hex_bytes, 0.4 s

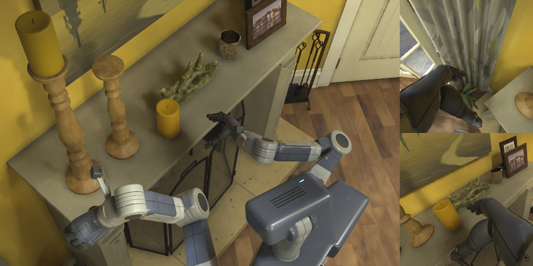R 72 1309 919, -81 57 12, 10 -7 99, 96, tips 15 -12 123, 21 106 124, 4 106 125, -13 107 122, -28 104 102. L -258 1152 517, -15 88 45, 82 -15 56, 96, tips 15 12 123, 21 -106 124, 4 -106 125, -13 -107 122, -28 -104 102. Camera 1466, 3 82 57, 100 -3 0

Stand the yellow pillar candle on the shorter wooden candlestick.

76C96CA1C669B218FD000800800800800800800800800800800800800800800800800800800800800800000800800800800800800800800800800800800800800800
